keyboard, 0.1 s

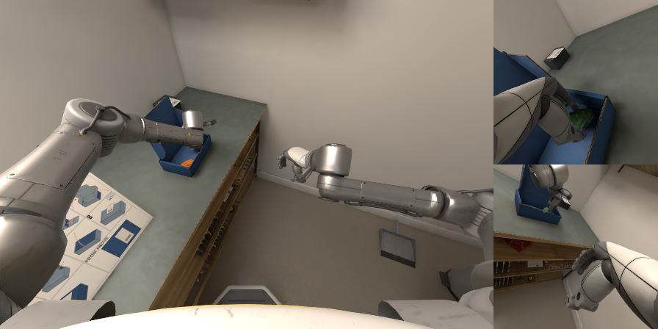R 155 550 414, -4 100 8, -43 -9 90, 51, tips 13 17 134, 25 84 135, 7 85 135, -11 43 71. L -258 647 683, 0 100 1, 56 1 -83, 24, tips 14 -22 134, 17 -76 136, 7 -48 72, -11 -45 64. Base. Head 0 50. Camera 701, 0 77 63, 100 0 0

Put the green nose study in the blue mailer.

L> f9 x15 index 0 1 0
